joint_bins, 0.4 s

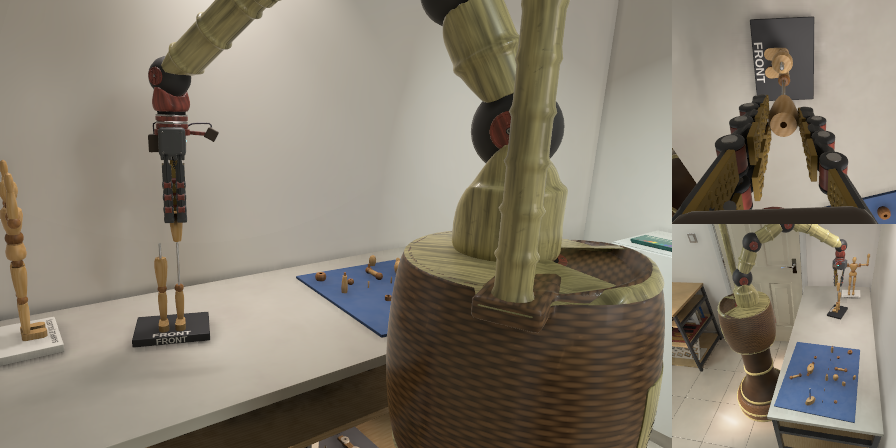R joints -6 27 33 66 1 55 -43, 711 69 1101, 0 1 -100, 74 -67 -1, 25. Torso joints 377. Base. Camera -144 776 1341, 52 -82 -24, -84 -54 3

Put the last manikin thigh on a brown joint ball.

128 129 129 128 128 126 128 0 128 128 128 128
